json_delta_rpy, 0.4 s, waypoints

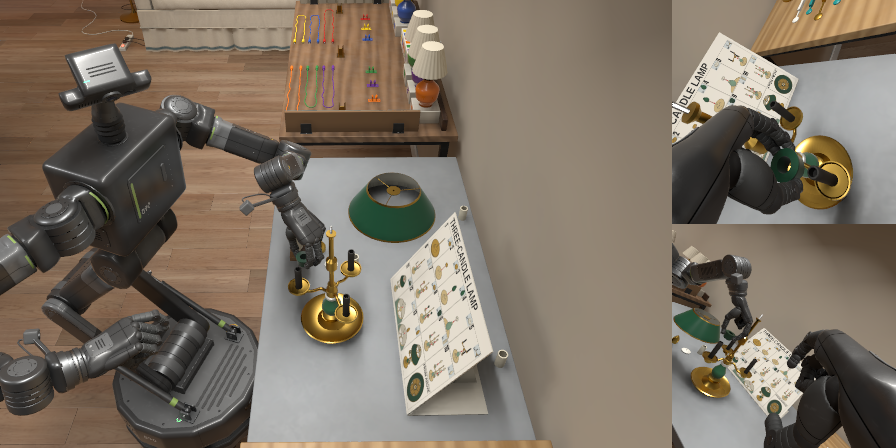R 329 -371 343, 35 54 -77, 42 64 64, 37, tips 15 11 113, 15 83 114, 6 44 74, -10 40 66, -21 39 59. L 471 11 236, 0 0 -100, -92 40 0, 28, tips 16 -24 124, 24 -67 125, 6 -67 125, -10 -43 56, -22 -42 51. Base. Camera 843 -809 1197, -24 69 -69, 94 33 0

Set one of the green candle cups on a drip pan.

{"right": {"position": {"x": 0.3, "y": -0.1, "z": -0.1}, "thumb": {"thumb_x": -0.1, "thumb_y": -0.1, "thumb_z": 0.0}, "middle": {"middle_x": 0.0, "middle_y": 0.0, "middle_z": 0.1}, "ring": {"ring_x": -0.1, "ring_y": -0.2, "ring_z": -0.4}, "little": {"little_x": 0.6, "little_y": -0.3, "little_z": 0.1}}, "left": {"position": {"x": -6.2, "y": -4.3, "z": -3.6}, "rotation": {"roll": -0.5, "pitch": 0.1, "yaw": 0.0}, "grip": 0.13, "thumb": {"thumb_x": 0.8, "thumb_y": -16.0, "thumb_z": -4.1}, "index": {"index_x": -1.4, "index_y": 8.6, "index_z": -2.1}, "middle": {"middle_x": -0.2, "middle_y": 6.8, "middle_z": -2.8}, "ring": {"ring_x": -0.2, "ring_y": -0.3, "ring_z": -0.2}, "little": {"little_x": 0.4, "little_y": 0.0, "little_z": 0.0}}, "base": {"forward": 0.1, "left": 0.0, "turn_left": 0.0}}
